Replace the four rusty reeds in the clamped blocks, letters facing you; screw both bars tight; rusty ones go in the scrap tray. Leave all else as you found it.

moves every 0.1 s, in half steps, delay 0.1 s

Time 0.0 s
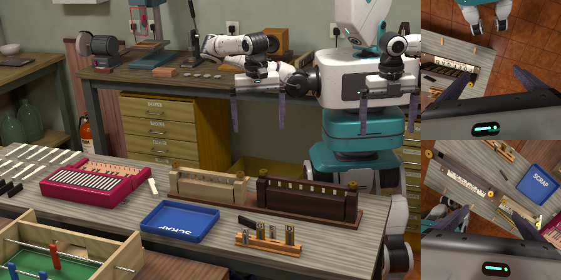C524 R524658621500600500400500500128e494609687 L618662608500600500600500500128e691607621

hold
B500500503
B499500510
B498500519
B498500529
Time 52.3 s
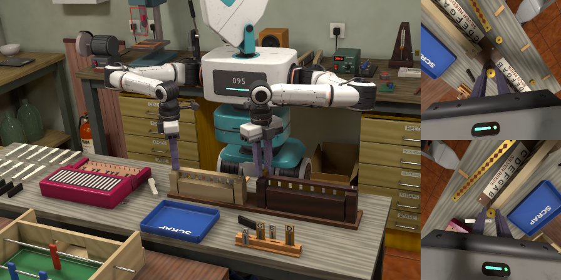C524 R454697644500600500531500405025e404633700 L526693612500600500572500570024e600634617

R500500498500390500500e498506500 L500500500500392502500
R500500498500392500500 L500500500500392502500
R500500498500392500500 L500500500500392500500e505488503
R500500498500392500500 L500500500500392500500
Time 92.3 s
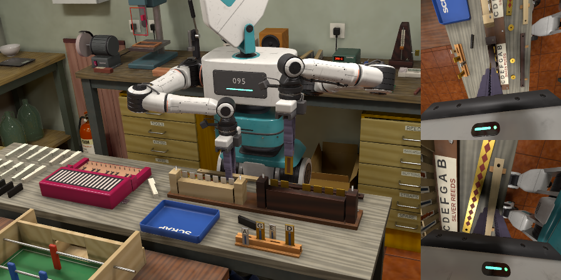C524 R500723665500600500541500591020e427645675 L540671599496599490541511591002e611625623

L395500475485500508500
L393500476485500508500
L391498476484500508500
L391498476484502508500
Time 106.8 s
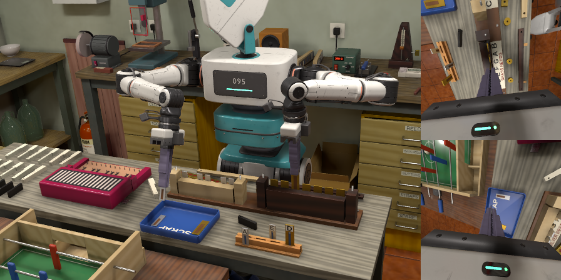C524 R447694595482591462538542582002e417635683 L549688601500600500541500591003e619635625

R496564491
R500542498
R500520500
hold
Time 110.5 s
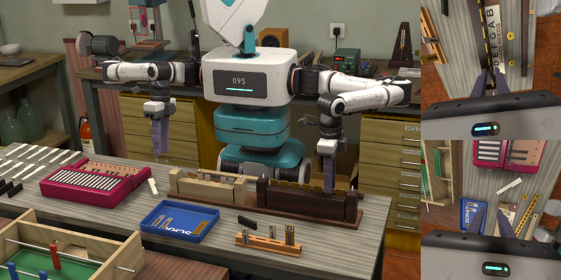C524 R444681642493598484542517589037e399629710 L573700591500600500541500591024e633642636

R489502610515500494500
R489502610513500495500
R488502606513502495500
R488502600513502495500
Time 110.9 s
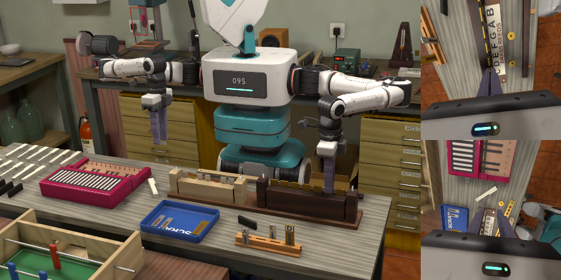C524 R441681666497600493542507590037e393632727 L573700591500600500541500591003e633642636

R493502576511500495500e491504560
R496502550507500496500
R498502525
hold
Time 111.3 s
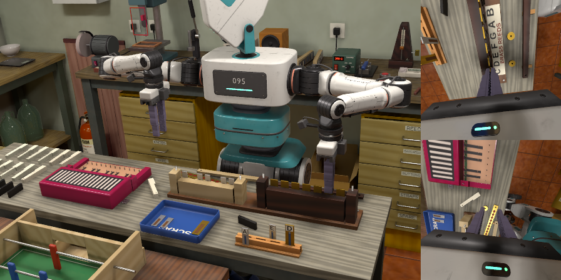C524 R440681681500600499542501591037e392633737 L573700591500600500541500591003e633642636

hold
hold
R500500500 L500484500
L500464500
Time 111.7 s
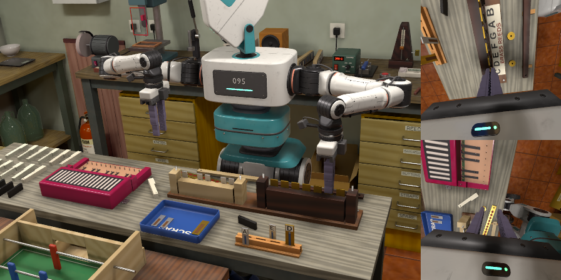C524 R439681681500600500543500590037e392633736 L573700591500600500541500591003e633641636

L500446500
L500434500e493476496
L500428500
L500428500498500500500
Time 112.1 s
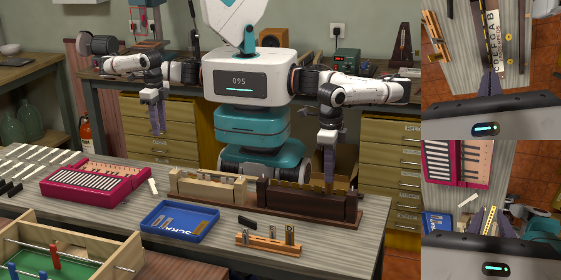C524 R439681681500600500543500590037e392633736 L573687591500600500541500591003e631637635

L496426499494500501500
L487428499492500502500
L462450497492500502500
L435474498491500504500
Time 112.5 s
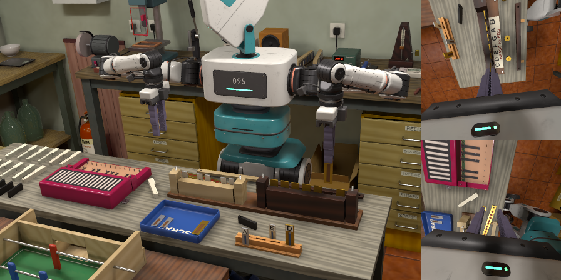C524 R440681681500600500543500590037e392633736 L571671591498600495541505591003e628633632

L413490498491502504500
L400498497489502507500
L394500498489500507500e445480469
L392500499489500507500e439478470
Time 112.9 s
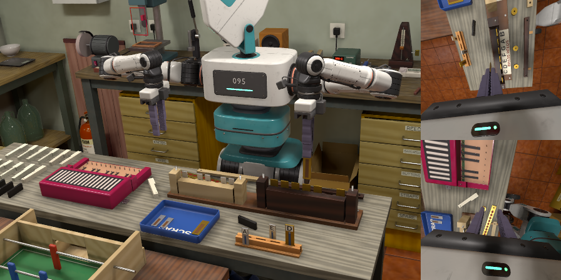C524 R439681681500600500543500590037e392633736 L551669590495599488541513590003e617629625

L392498499489500505500e433478472
L394500498489502505500
L394498496489502507500
L392498499489500507500
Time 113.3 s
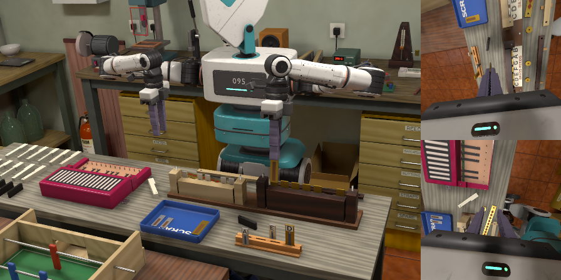C524 R439681681500600500543500590037e392633736 L527669590491598480541522589003e600625619

L392498499489500507500
L394498496489500507500
L394498496487500507500
L394498498487502505500
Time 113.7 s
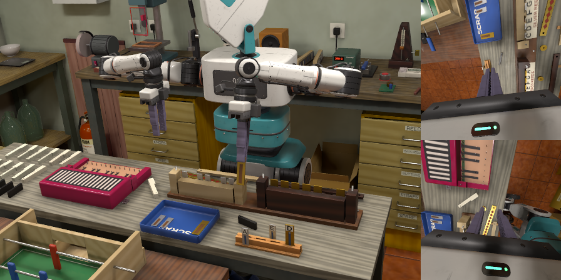C524 R439681681500600500543500590037e392633736 L503669589488595473540530587003e581623616

L392498499489502505500
L394500498489500507500
L396508498489500507500
L404524498489502505500
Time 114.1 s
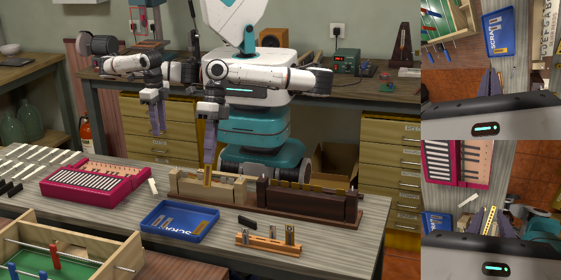C524 R439681681500600500543500590037e392633736 L479669589484592465539539584003e561622619

L434556498491502504500
L464584497
L487598497499500502500
L498596500
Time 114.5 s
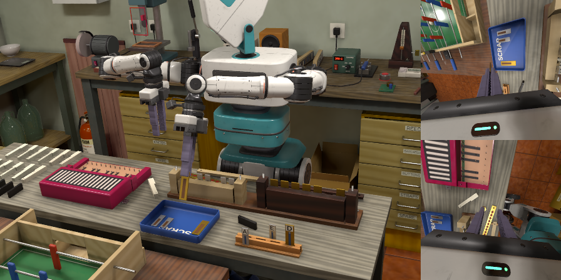C524 R439681681500600500543500590037e392633736 L466683588482590460538544581003e554630619

L500574500
L502546500
L502522500
hold
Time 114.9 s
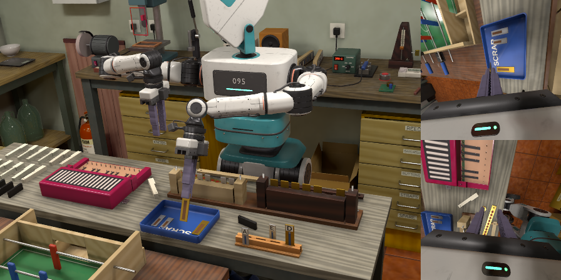C524 R439681681500600500543500590037e392633736 L466698588482590460538544581003e554635617

hold
hold
L500508502
L500520502
L500532500
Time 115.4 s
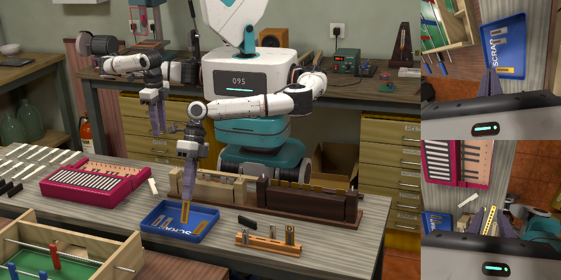C524 R439681681500600500543500590037e392633736 L466699588482590460538544581003e554637617

L500536498
L500530500
L500520500500500500540
L500508500500500500540
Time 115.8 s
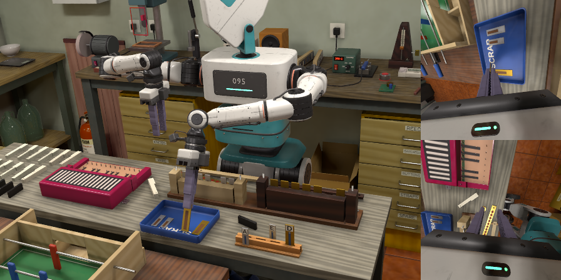C524 R439681681500600500543500590037e392633736 L466706588482590460538544581003e554640617

L500500500500500500540
L500498500500500500540
L500500500500500500540
L500500500500500500535
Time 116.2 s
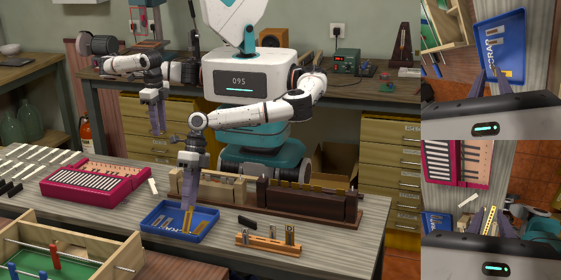C524 R439681681500600500543500590037e392633736 L466707588482590460538544582052e554640617

hold
hold
L500498502
L503486505
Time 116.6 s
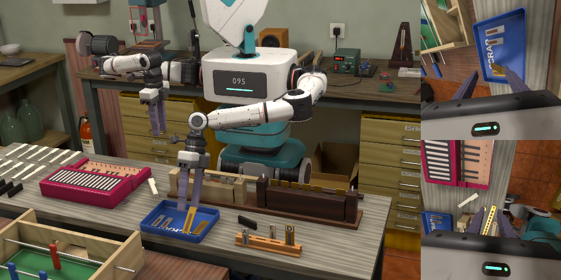C524 R439681681500600500543500590037e392633736 L466707588482590460538544581076e554640617

L507470511500498502460e510474499
L508448516506480509460e506470500
L509436518514462513460e505470503
L510446508517452516500e500480502
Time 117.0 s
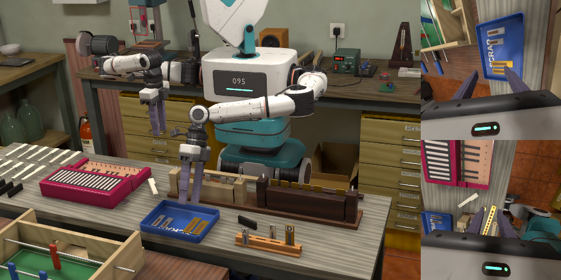C524 R439681681500600500543500590037e392633736 L468698591482590461527542586076e555634617

L511464495519446518500e502488501
L519480485519444518467e508498498
L528488478519440516500
L538496470521432517500
